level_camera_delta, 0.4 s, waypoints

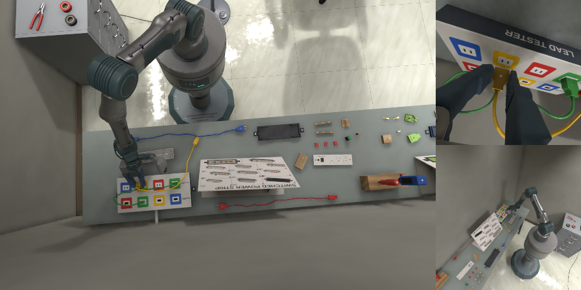R -354 1212 -11, 7 77 -64, 100 -1 9, 28. Base. Camera 1307, 1 99 14, 100 -1 0

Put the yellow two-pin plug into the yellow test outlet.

R501512499500500500491 B500500500
